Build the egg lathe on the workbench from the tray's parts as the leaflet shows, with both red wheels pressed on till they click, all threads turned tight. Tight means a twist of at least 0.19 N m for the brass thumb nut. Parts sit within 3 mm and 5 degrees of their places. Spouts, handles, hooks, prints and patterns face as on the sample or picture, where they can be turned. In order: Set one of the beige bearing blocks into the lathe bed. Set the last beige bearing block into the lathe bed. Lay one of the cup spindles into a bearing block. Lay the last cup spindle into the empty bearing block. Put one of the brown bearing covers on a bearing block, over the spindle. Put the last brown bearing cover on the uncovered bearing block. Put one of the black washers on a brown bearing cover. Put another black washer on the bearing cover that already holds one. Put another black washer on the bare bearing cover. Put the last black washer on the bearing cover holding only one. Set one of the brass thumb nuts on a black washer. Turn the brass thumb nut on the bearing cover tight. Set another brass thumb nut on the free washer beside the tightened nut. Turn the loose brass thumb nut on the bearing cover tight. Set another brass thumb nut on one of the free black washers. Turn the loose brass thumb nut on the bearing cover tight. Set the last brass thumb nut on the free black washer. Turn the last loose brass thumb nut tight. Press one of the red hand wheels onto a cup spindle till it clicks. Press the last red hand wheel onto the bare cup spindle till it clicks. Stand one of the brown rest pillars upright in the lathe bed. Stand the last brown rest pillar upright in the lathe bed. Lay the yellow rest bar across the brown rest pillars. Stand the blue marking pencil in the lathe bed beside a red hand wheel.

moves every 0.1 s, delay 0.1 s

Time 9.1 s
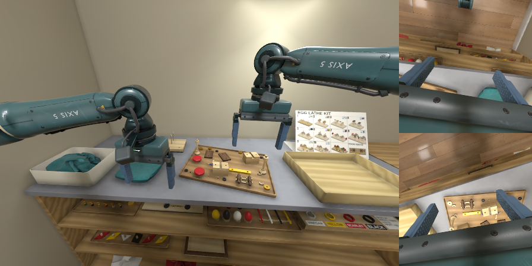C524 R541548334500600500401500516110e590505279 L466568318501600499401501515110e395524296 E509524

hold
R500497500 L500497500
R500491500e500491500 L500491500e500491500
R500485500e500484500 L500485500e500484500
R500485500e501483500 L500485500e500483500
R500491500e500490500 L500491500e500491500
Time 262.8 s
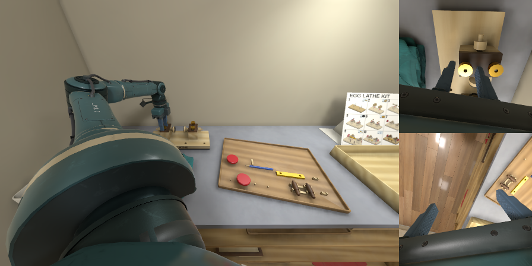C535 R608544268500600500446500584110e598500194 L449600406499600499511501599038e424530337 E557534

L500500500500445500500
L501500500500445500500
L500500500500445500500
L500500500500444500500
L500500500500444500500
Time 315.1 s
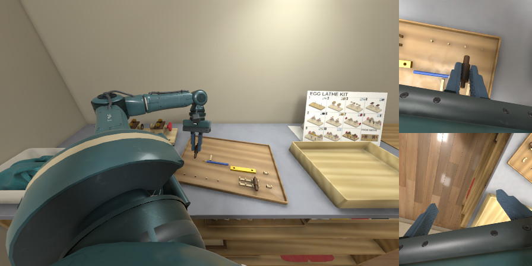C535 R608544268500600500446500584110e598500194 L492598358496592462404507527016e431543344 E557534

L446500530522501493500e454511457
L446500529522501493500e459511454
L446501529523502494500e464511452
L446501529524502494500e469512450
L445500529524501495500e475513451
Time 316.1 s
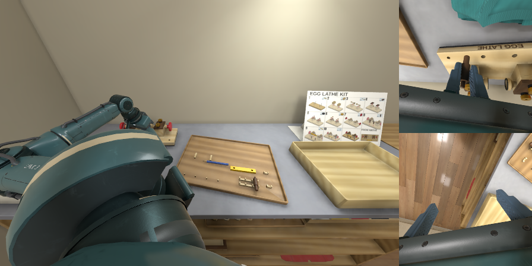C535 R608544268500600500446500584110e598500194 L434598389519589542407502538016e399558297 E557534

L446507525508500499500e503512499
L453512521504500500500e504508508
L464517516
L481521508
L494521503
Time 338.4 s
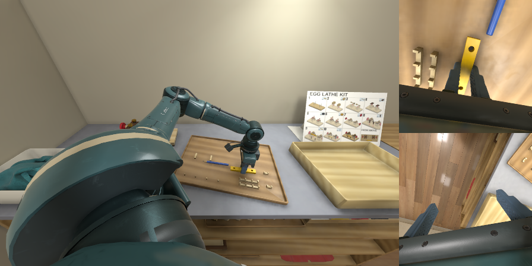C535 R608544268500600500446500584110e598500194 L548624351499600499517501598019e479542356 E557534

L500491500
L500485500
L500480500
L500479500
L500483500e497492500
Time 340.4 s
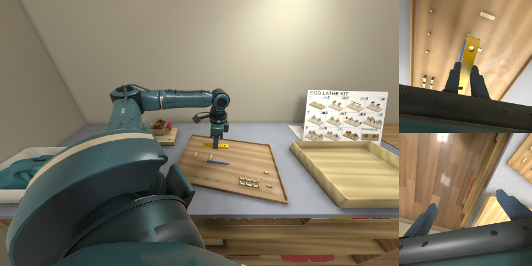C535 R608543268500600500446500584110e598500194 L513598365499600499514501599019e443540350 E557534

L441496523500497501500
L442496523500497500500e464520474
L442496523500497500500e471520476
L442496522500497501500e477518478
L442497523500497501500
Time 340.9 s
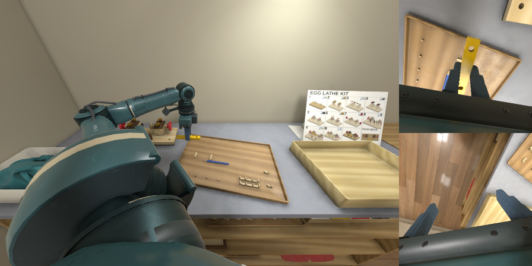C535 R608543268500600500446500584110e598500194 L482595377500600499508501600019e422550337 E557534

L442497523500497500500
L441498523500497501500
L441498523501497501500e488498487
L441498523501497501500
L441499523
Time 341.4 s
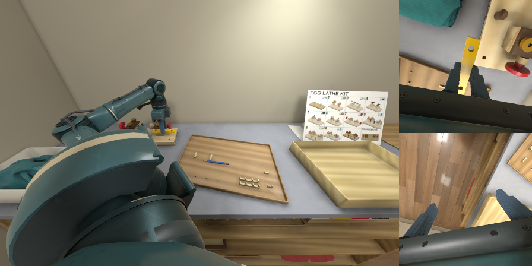C535 R608543267500600500446500584110e598500194 L451594388500600498503502600019e413554327 E557534

L442501524501498500500
L444504523
L451510520500499501500
L462516516e505500505
L479520510
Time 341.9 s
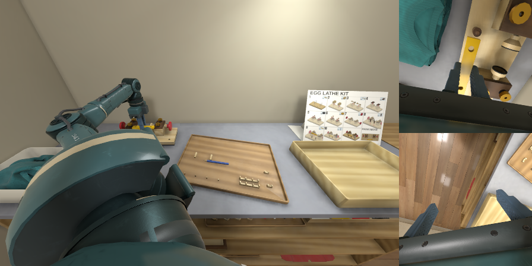C534 R608542268500600500446500584110e598500194 L422596399500600498500502600019e412552326 E557534

L494521505
L500514502
hold
L501500500
hold
hold
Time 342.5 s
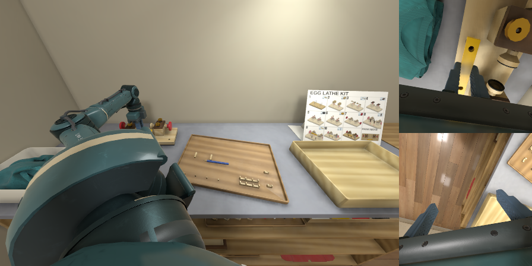C535 R608542268500600500446500584110e598500194 L419603401499600499500501600019e413553327 E557534

L500502500
L501503500501501500500
hold
hold
hold
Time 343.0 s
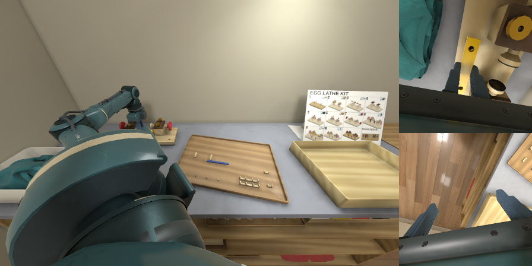C535 R608542268500600500446500584110e598500194 L419604401499600499501501600019e413553327 E557534

L500502500
L500504500
L500505500
L500505500
L500506500
L499507500
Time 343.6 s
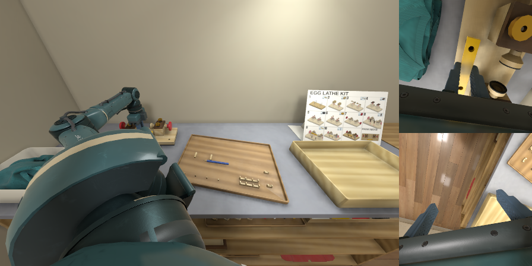C534 R608542268500600500446500584110e598500195 L419606401500600499501501600019e413553327 E557534

L499508500
L500508500
L500508500
L499508500
L499509500
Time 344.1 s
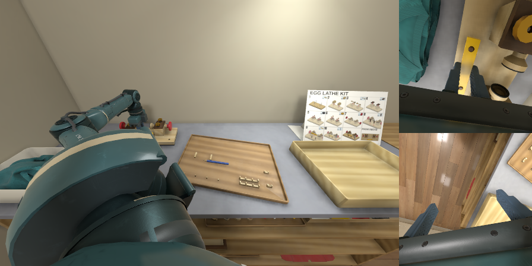C534 R608543268500600500446500584110e598500195 L419608401500600500501500600019e413553327 E557534

L500502501
hold
hold
hold
hold
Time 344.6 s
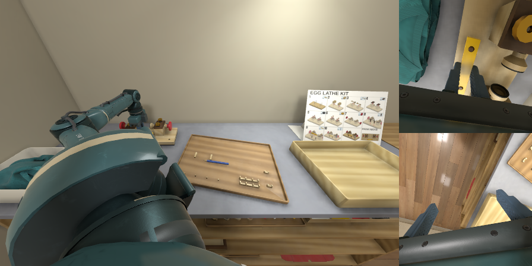C534 R608543268500600500446500584110e598500195 L419608401499600499501501600019e413553327 E557534

hold
L500500500
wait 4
L500501500500500500517
hold
hold
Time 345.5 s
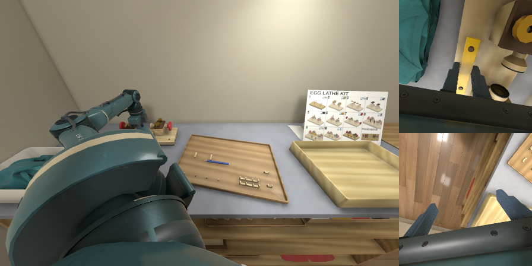C535 R608542268500600500446500584110e598500194 L419608401499600499501501600027e413553327 E557534

hold
hold
hold
L501489500
L504478498500500499500
L519475492500500498500
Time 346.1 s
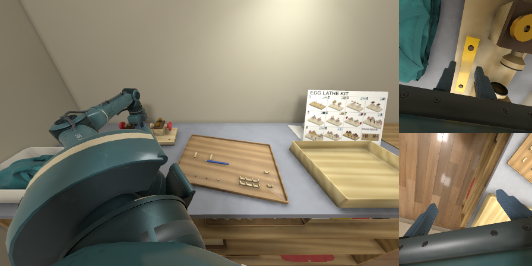C535 R608542268500600500446500584110e598500194 L419605401500600499501501600036e413553327 E557534

L535480485499501497500
L550487480498503494500
L557494476498504491492e497509494
L559498475498504489500e498510495
L561500475498504488500e500510497
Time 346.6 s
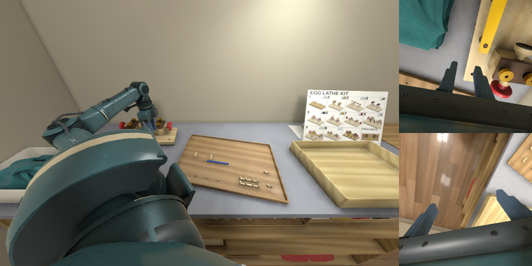C535 R608542268500600500446500584110e598500195 L442597392510600498505502600028e411554324 E557534

L561501475498504487500e501508499
L562502475498504487500e502507501
L562503474498504487500e503507502
L561503475498504487500e505505505
L561504475499504487500e506504506
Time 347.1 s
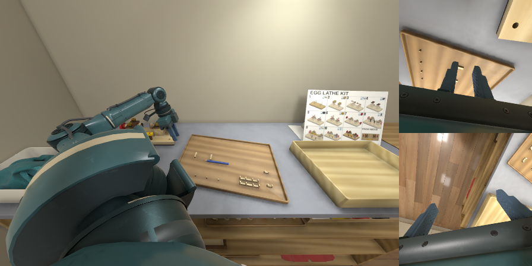C535 R608542268500600500446500584110e598500194 L474598378530595493513503599028e411558323 E557534

L562505475499504487500
L561506476499504488500
L558509477499503491500
L550515480499502494500e515494518
L540520485e515491518
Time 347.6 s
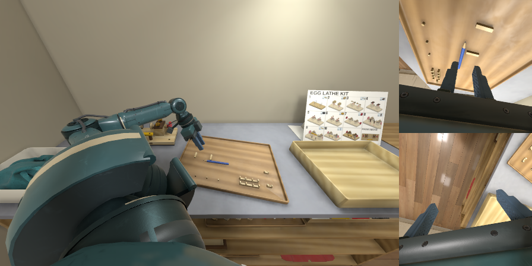C535 R608543268500600500446500584110e598500194 L505602366547588489519501598028e416557329 E557534

L526523492e511488514
L514522496e508487510
L505514500
hold
hold
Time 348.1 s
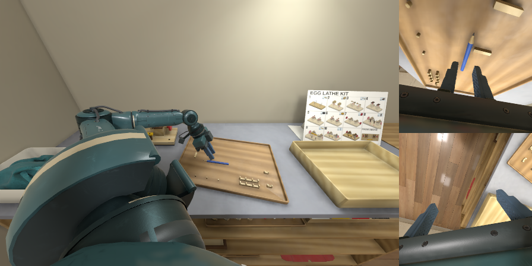C535 R608543268500600500446500584110e598500194 L514612362548587489520502598028e421552336 E557534

hold
L503506500501499500500
L507512499e506490507
L510515498e510488510
L510516498e512490511
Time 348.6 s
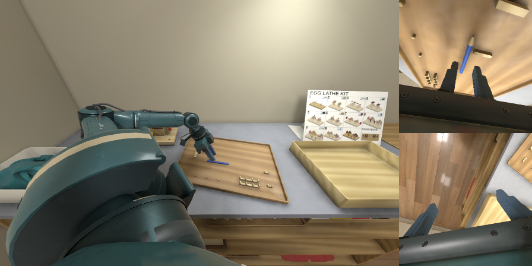C535 R608542267500600500446500584110e598500194 L516615362548587490519501598028e423550337 E557534

L509514498
L507512498
L504508499
L502505500
L501502500
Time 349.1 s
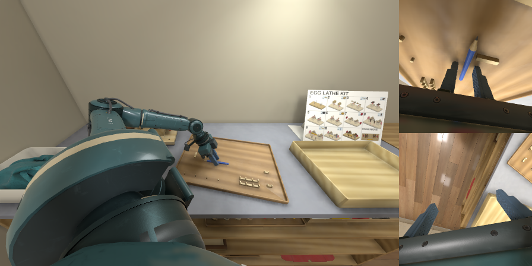C535 R608542268500600500446500584110e598500194 L520621361548587490519501598028e428547341 E557534

hold
hold
L500500500500500500472
hold
hold
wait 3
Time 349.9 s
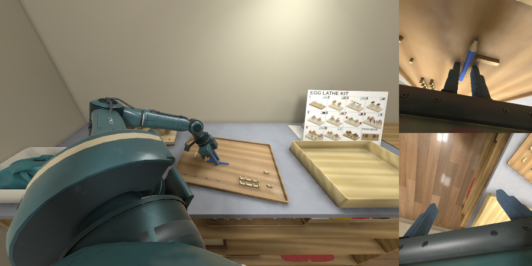C535 R608542268500600500446500584110e598500195 L520621361548587490519501598016e428547342 E557534

hold
hold
L500499500
L500496500
L500491500
L500485500
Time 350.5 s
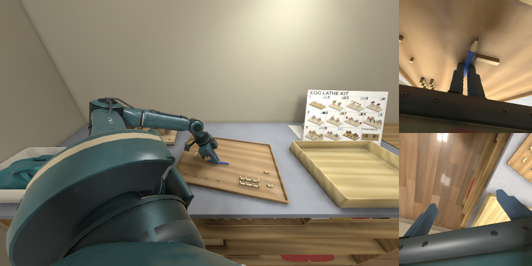C535 R608542268500600500446500584110e598500194 L520621361548587490519501598009e428547342 E557534

L500480500
L500480500
L500483500
L500490500
hold
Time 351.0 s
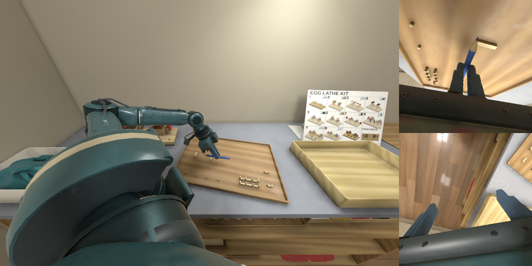C535 R608542268500600500446500584110e598500194 L520612361548587490519501598009e426547340 E557534

hold
hold
L500489500
L497478502501501501500
L486474509506502505500
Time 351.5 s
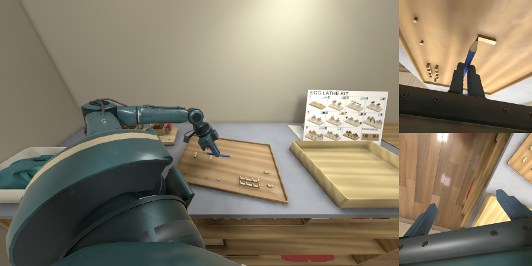C535 R608542268500600500446500584110e598500194 L520608361548587490519501598009e425547339 E557534

L474476517512503511500
L465482522517505517500
L462489524520507522500
L460494525521508526500
L460494526520508527500
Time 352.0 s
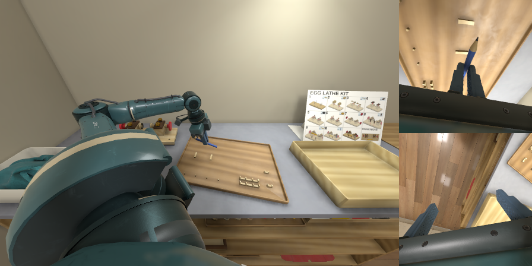C534 R608542268500600500446500584110e598500195 L504598372523597512531481593009e422547337 E557534

L459494526519508528500
L459495525518508529500
L459495525516508530500
L460494525514507531500e504499503
L460494524513506531500e505499504
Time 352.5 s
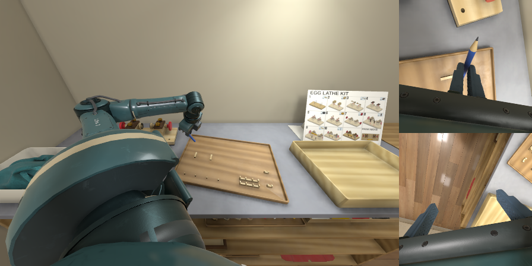C534 R608542268500600500446500584110e598500195 L482594385478588542556476579009e423545338 E557534

L460493524512505532500e504499503
L459495524510504532500
L459498524509503531500
L464507521506502522500
L471517516503501511500
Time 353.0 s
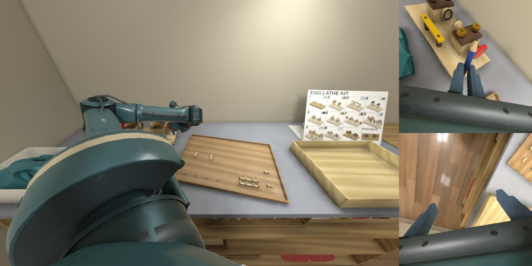C535 R608542268500600500446500584110e598500194 L461592398441554559570499571009e425544340 E557534

L483522509
L494522503
L501513501500500500500
hold
hold
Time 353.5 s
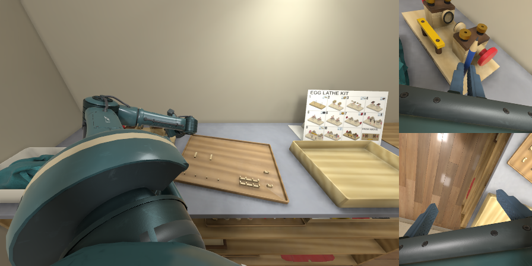C535 R608542268500600500446500584110e598500194 L455601401438550560570502571009e426544340 E557534

L500500499
hold
L500502500
L500504501
L500506501
L500506500
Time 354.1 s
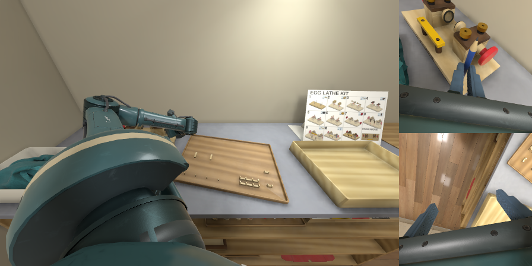C535 R608542268500600500446500584110e598500195 L455602401438550560570501571009e426544340 E557534

L500505499
L500500500
hold
hold
hold
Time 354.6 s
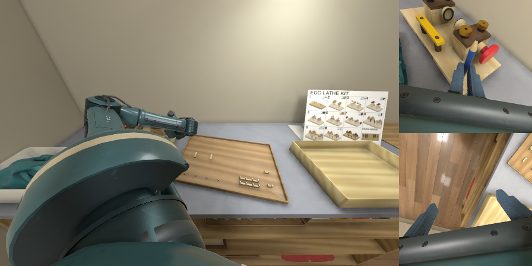C535 R608542268500600500446500584110e598500194 L455603401438550560570501571009e427544341 E557534

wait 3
L500499500
L500498500
L500498500499500499500
L500499500498500498500
L501502500
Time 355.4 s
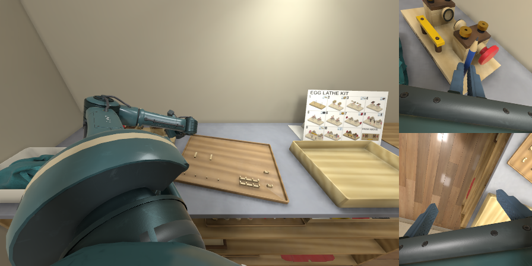C535 R608542268500600500446500584110e598500194 L454602401438551560570502571009e426544340 E557534

L501505500
L500506500
L500506500
L500505500
L500506500
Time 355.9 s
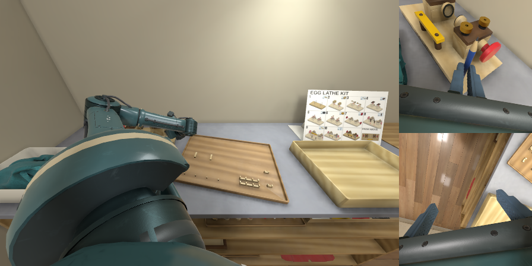C535 R608542268500600500446500584110e598500194 L455605401439552559570502571009e427544341 E557534

L500506500
L500506500
L500505500
L500505500
L500504500
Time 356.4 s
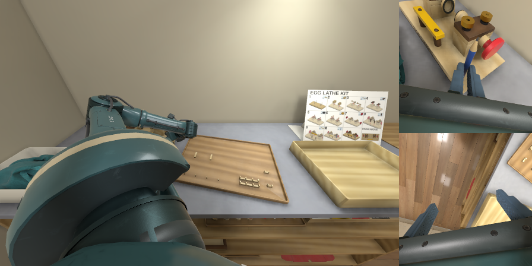C535 R608542268500600500446500584110e598500195 L455608401438552559570502571009e428544341 E557534

L500500500
hold
hold
hold
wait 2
L500500500500500500518
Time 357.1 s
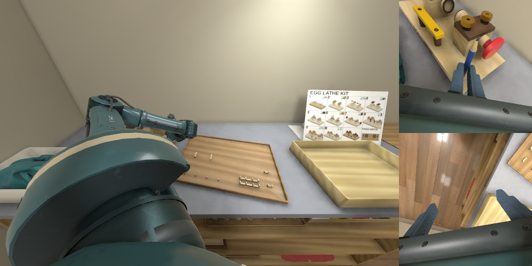C535 R608542268500600500446500584110e598500195 L455608401439552559570502571009e428544342 E557534

hold
hold
hold
hold
hold
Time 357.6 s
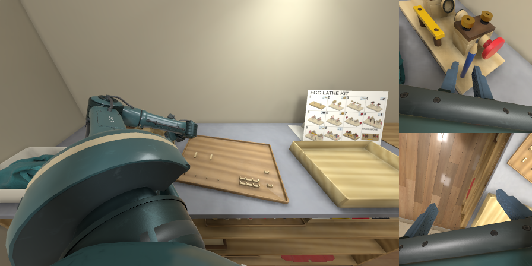C535 R608542268500600500446500584110e598500195 L455608401439552559570502571027e428544342 E557534

hold
hold
hold
hold
hold
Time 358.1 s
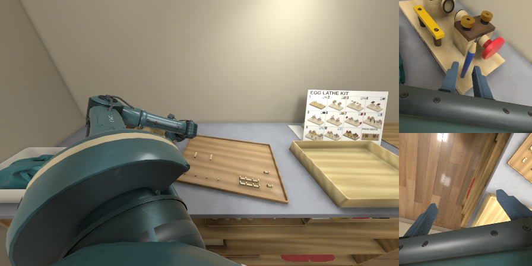C535 R608542268500600500446500584110e598500195 L455608401439552559570502571027e428544342 E557534

hold
hold
hold
hold
hold
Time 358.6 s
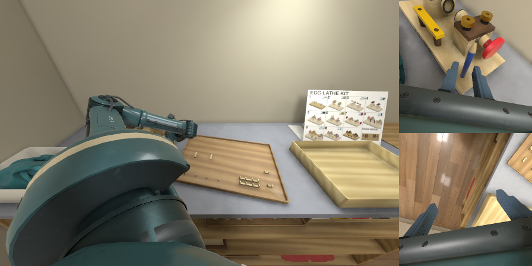C535 R608542268500600500446500584110e598500195 L455608401439552559570502571027e428544342 E557534

L506492494
L511483488
L511472481
L507464476500500500533
L500457473
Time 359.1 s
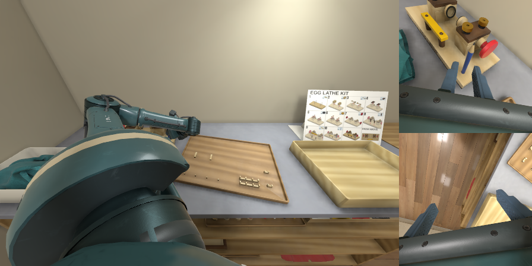C535 R608542268500600500446500584110e598500194 L458599395439552559570501571027e426544341 E557534

L494454472
L494462478
Re500500500 L496474486e493491493
L498480490e498481496
L499480490e499475497
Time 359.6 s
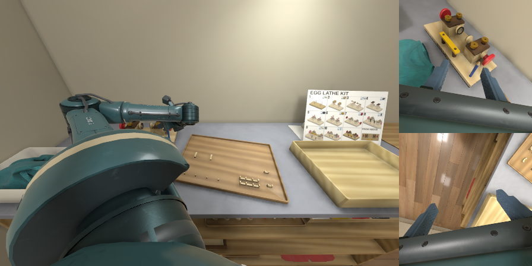C535 R608542268500600500446500584110e598500194 L457580384439552560571501571060e419542334 E557534

L500480491e500474497
L508486497e508478504
L518492503e519483513
L522495507e522486516
L522496507e522488515
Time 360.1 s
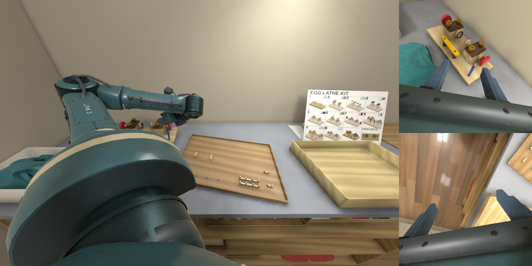C535 R608542267500600500446500584110e598500194 L462572382439552560570502571060e422530335 E557534

L521506507e521496515
L520521507e522511517
L514529506e515514513
L505527503e508512507
L501517500e503507503
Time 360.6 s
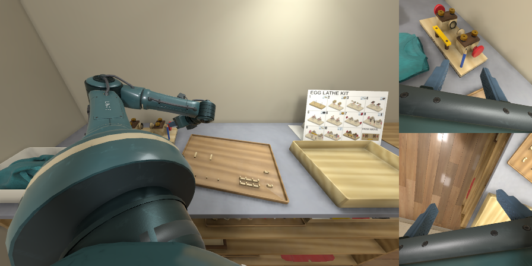C535 R608542267500600500446500584110e598499194 L471580386439552559570502571060e432531343 E557534

L500507500
hold
L500500500
hold
hold
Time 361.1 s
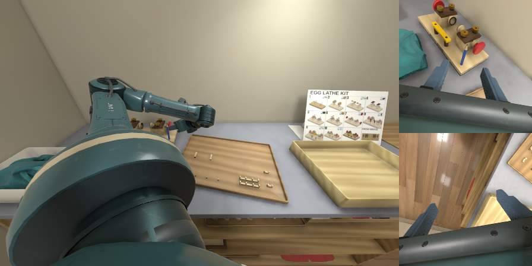C535 R608542268500600500446500584110e598500195 L471583386439552560571501571060e433533344 E557534

hold
hold
hold
hold
hold
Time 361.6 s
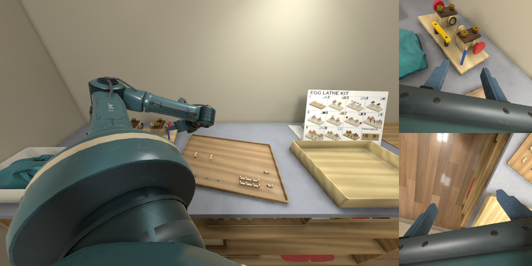C535 R608542268500600500446500584110e598500195 L471583386439552560571501571060e433533344 E557534

done
